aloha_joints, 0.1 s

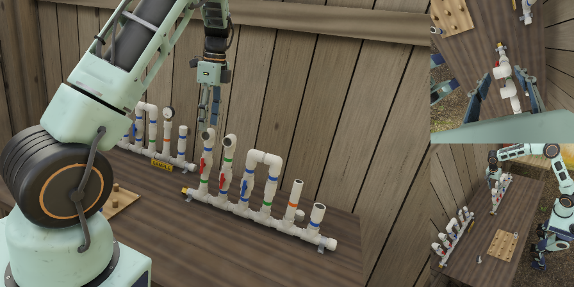R joints 18 32 36 82 -21 71 -71, 574 47 301, 2 -2 -100, 100 1 2, 65. Torso joints 394. Base. Camera -177 -302 564, 85 36 -37, 43 -89 12
[0.320, 0.566, 0.627, 1.427, -0.364, 1.247, -1.232, 0.47, 0.394, 0.000, 0.000, 0.000]

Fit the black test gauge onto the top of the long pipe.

[0.281, 0.575, 0.659, 1.419, -0.380, 1.264, -1.128, 0.47, 0.395, 0.000, 0.000, 0.000]
